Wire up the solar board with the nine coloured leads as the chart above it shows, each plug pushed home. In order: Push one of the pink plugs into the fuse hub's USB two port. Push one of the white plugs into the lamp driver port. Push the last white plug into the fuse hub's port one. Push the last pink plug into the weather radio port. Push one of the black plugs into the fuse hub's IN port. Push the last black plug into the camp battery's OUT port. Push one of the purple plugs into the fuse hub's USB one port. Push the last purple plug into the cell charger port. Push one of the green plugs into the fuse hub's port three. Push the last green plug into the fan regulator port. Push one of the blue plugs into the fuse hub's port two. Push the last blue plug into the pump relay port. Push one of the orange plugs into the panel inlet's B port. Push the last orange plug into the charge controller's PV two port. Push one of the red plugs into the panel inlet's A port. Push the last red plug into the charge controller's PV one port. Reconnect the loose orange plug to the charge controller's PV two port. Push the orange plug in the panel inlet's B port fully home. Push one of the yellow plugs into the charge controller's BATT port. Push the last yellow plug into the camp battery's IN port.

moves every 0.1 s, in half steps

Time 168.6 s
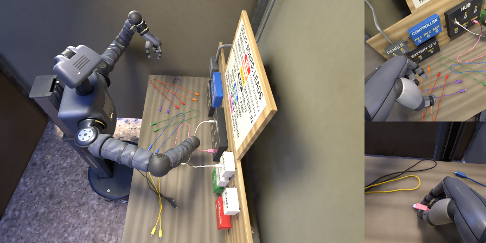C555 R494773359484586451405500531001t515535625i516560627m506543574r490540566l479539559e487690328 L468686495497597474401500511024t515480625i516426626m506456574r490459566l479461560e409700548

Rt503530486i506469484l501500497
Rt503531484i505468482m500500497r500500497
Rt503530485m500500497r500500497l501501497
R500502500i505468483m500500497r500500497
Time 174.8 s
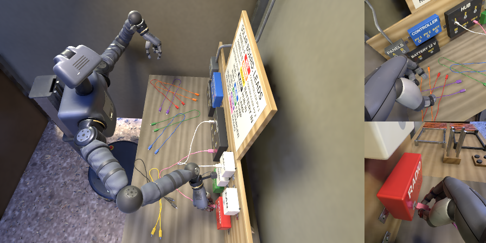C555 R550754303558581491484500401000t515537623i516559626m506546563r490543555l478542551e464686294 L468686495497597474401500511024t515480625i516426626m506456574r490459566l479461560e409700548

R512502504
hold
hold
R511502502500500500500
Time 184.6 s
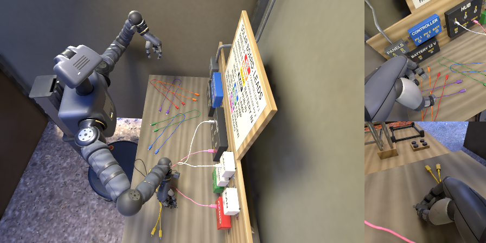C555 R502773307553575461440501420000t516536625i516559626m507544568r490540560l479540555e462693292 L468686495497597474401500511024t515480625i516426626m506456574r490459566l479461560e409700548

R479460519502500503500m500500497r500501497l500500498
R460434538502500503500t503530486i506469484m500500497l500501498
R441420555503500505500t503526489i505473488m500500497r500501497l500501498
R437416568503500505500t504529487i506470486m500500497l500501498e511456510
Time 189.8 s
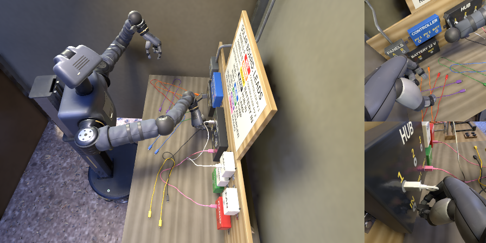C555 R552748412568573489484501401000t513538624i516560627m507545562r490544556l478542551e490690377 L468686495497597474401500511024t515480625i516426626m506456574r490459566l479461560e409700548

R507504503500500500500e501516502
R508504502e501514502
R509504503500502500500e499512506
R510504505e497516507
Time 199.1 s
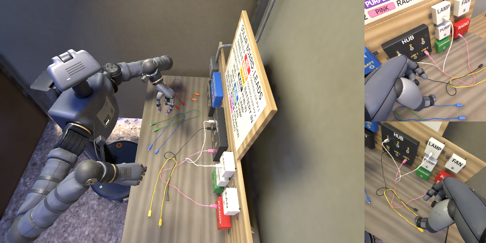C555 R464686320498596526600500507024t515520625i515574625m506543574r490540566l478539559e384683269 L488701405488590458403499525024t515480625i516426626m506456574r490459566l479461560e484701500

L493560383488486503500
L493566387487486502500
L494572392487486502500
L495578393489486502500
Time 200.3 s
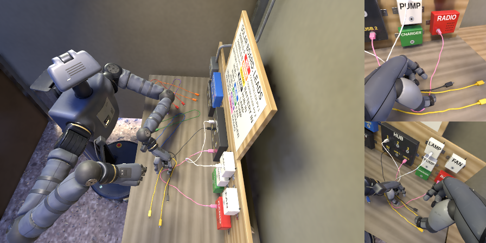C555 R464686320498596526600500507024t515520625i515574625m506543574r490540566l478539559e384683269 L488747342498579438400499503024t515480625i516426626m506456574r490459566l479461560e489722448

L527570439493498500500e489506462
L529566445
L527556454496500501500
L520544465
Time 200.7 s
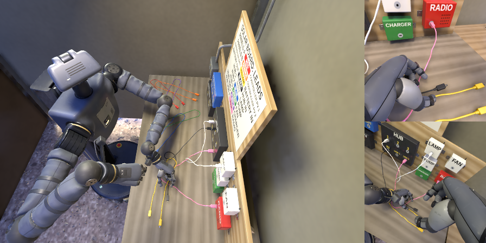C555 R464686320498596526600500507024t515520625i515574625m506543574r490540566l478539559e384683269 L493762328497576435400499503024t515480625i516426626m506456574r490459566l479461560e486724440

L515526483
L508510497
hold
hold
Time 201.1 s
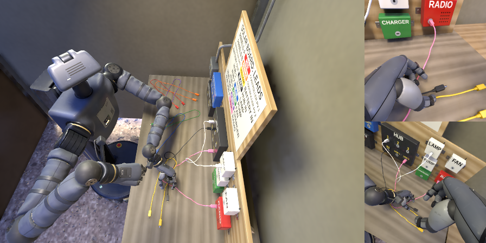C555 R464686320498596526600500507024t515520625i515574625m506543574r490540566l478539559e384683269 L495764327498576435400499502024t515480625i516426626m506456574r490459566l479461560e485726438

hold
hold
L502512482499496498500t500495500i500506500
L503524465499492498500
L502532456500492500500t500495500i500506500e481500448
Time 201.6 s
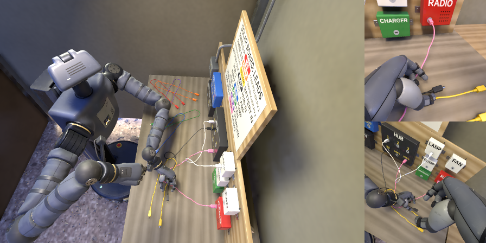C555 R464686320498596526600500507024t515520625i515574625m506543574r490540566l478539559e384683269 L495766323500575434400499500019t515477625i516431626m506456574r490459566l479461560e482727434

L503534457500494500500t500497499i500504499e484490453
L502534470500496500500t500491498i500510498m500500498r500500499l500499498e486492464
L502528484t500498499i500503499m500501500r500500501l500500499e490496478
L502516496t500495499i500505499m500500499r500500499l500500499e496498491
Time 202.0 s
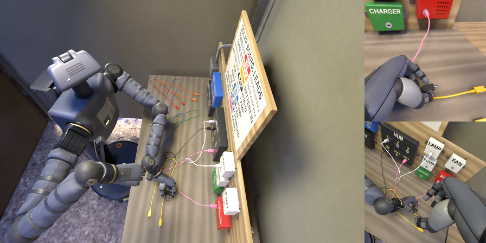C555 R464686320498596526600500507024t515520625i515574625m506543574r490540566l478539559e384683269 L496773317502576435400499497009t516471624i516438625m507456573r490459565l478461559e479726426

Lt499503501i499495501m500500501r500500501l501500501e501496497
Li499494501
Lt498504501i499493501
Li499494501
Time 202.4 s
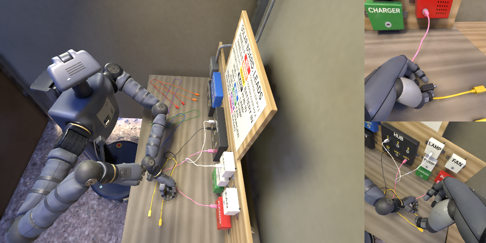C555 R464686320498596526600500507024t515520625i515574625m506543574r490540566l478539559e384683269 L496773316502575434400499497010t516471624i515435625m507456574r490459566l479461559e480725426

Lt499498501i500501501
L499506503t499496501i500503501
L500508500t499495500i500504500
Lt499493499i500507499
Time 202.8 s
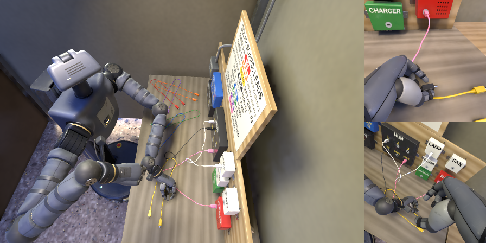C555 R464686320498596526600500507024t515520625i515574625m506543574r490540566l478539559e384683269 L496773316502575434400500497008t516469625i515436626m507456574r490459566l479461560e480725426

Lt499493499i501507499
L498508501
Lt499495498i501505498
Lt500484494i502517494m500500498r500500498l500500498
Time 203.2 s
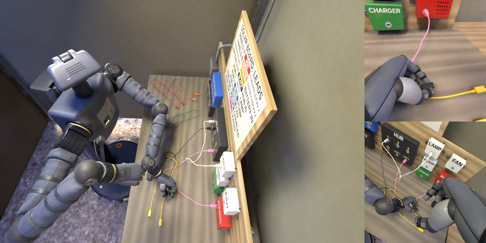C555 R464686320498596526600500507024t515520625i515574625m506543574r490540566l478539559e384683269 L496774316502575434400500497003t517466625i516440626m507456574r490459566l479461560e480725426

Lt501473488i504527487m500500497r500500497
Lt502470486i505530485m500500497r500500497l500500497
Lm500500497r500500497
L499502503m500500497r500500497l501499498
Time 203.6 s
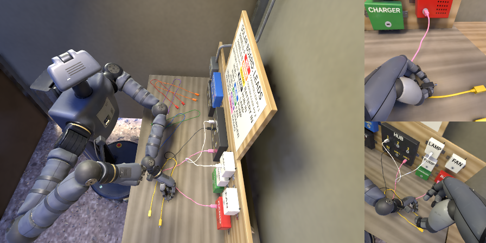C555 R464686320498596526600500507024t515520625i515574625m506543574r490540566l478539559e384683269 L496774316502575434400499497000t517464624i517441625m507456571r490459563l479461557e480725426

L494482513i505530485m500500497r500500497l501499498
L488458529m500500497r500500497l500499498
L475432550504500499500t502478491i504523490m500500497l500500498
L464416569507500500500t502477490i505524489m500500497r500499497l500500498
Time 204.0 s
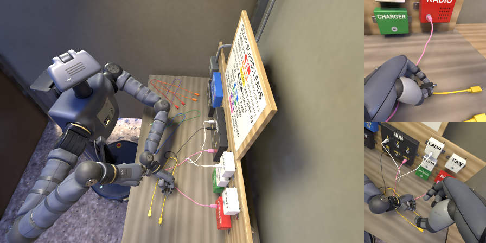C555 R465686320498596526600500507024t515520625i515574625m506543574r490540566l478539559e384683269 L493766322502576435400499496000t516464624i516441625m507456567r490459559l479460554e483721431

L458410582507498500500t502474488i505527487m500500497l500499498
L462412589507496500500t503471486i506530485l500499498
L477418596506488501500m500499498r499499498
L491424604504478502500l500499499e524450551
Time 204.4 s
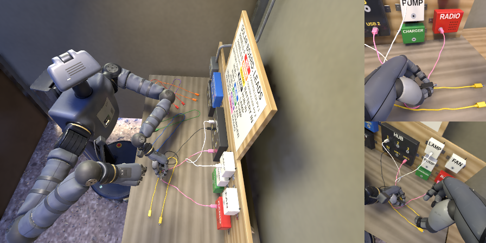C555 R464686320498596527600500507024t515520625i515574625m506543574r490540566l478539559e384683269 L486748341505579439400499492000t516463624i516441625m507456564r490458557l478459551e490712442

L505436611503470501500r500499499e525420553
L520446616502464499500e522400555
Re500500500 L529452617500458500500e513388556
L531454618501456502500e503380556
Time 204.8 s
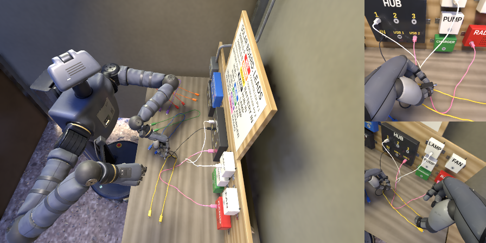C555 R464686320498596526600500507024t515520625i515574625m506543574r490540566l478539559e384683269 L489735365520579442406499467000t516463624i516441625m507455563r490458556l478458551e494693454

L534458619500456500500e490374559
L535466620500456500500e478378562
L536476622500456500500e475412564
L539486622500454500500e474432567
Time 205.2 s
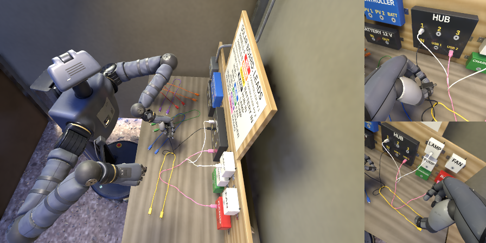C555 R464686320498596526600500507024t515520625i515574625m506543574r490540566l478539559e384683269 L497728391537578450421499439000t516463624i516441625m507455563r490458556l478458551e491670467

L541500621500454500500e475452564
L543510620502454499500e477464563
L543522618502456499500e482492564
L545532614500456500500e489516567
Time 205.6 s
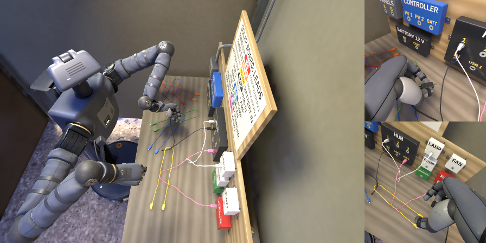C555 R464686320498596526600500507024t515520625i515574625m506543574r490540566l478539559e384683269 L507730417552578465444499417000t516463624i516441625m507455563r490458556l478458551e486663482

L546544611500458500500t503475489i505527487r499499500
L547552608502460499500t503473488i505529486
L546558604502460499500t503472487i506530485
L544560600501462497500
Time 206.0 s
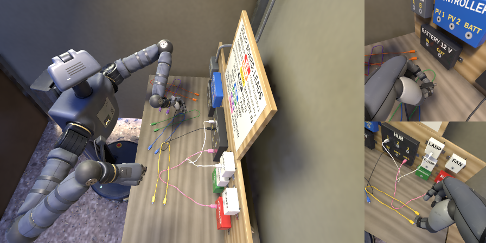C555 R464686320498596526600500507024t515520625i515574625m506543574r490540566l478539559e384683269 L517741440560578481471499404000t517463624i516441625m507455563r490457556l478458551e484671495

L546562599501462497500
L549562597500464500500
L558558586500468500500
L567552571502472499500
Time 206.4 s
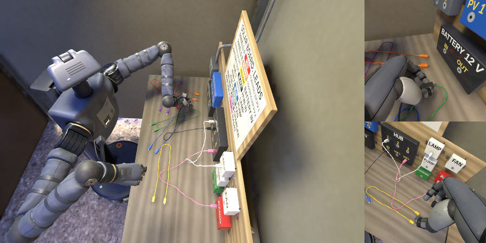C555 R464686320498596526600500507024t515520625i515574625m506543574r490540566l478539559e384683269 L528754462564577498497499400000t517463624i516441625m507455563r490457556l478458551e482680503

L577542545502482499500
L583532525500490500500
L573520510
L555512500
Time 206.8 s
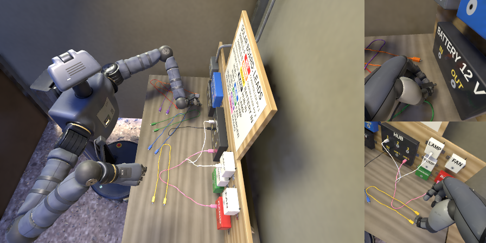C555 R465686320498596526600500507024t515520625i515574625m506543574r490540566l478539559e384683269 L543761469564577505507500400000t517463624i516441625m507455563r490457556l478458551e484685500

L531504496499500498500
Lt502475489i505527487
Lt502478491i505525489
Lt501486495i503517493m500500499r500499499
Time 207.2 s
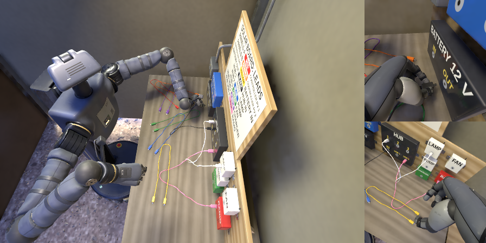C555 R464686320498596526600500507024t515520625i515574625m506543574r490540566l478539559e384683269 L548762469564577504507499400001t517464624i516441625m507455563r490457556l478458551e485686498

Lt500488496i502514495r500500499
hold
hold
hold
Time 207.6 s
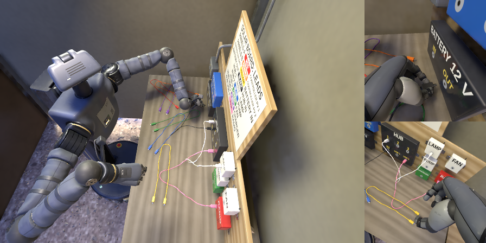C555 R465686320498596526600500507024t515520625i515574625m506543574r490540566l478539559e384683269 L548762469564577504507499400002t516465624i516441625m507455562r490457555l478458551e485686498

hold
hold
hold
L511494495501502497500
L521490491500502493500
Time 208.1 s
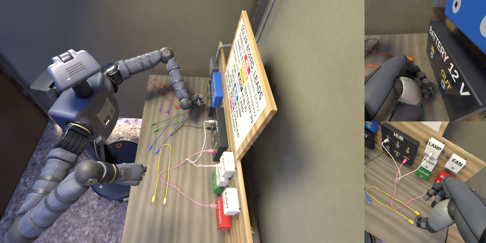C555 R464686320498596526600500507024t515520625i515574625m506543574r490540566l478539559e384683269 L549762468565576504507500400002t516465624i516441625m507455562r490457555l478458551e485686498

L519492492t501486495i503515494m500500501
L512498497501500497500
L506498498
L504500499
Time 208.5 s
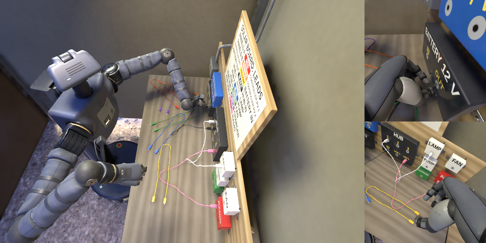C555 R465686320498596526600500507024t515520625i515574625m506543574r490540566l478539559e384683269 L552761467567574504506500400002t516465624i517441625m507455563r490457555l478458551e486686497

L507500500
L507502500500498500500
L506500498t501483494i502516494
Lt502480493i503520492
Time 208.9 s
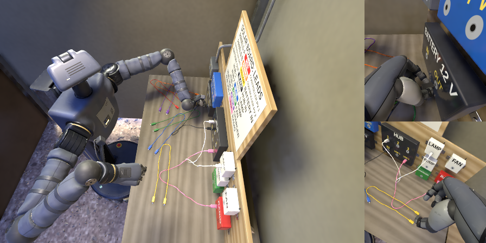C555 R464686320498596526600500507024t515520625i515574625m506543574r490540566l478539559e384683269 L553761467567574505507500400002t516465624i516441625m507455563r490457555l478458551e487686496

Lt503477491i504523490
Lt503474489i504526488
Lt504470485i506531484
L504500499500502500500t504468484i506532483
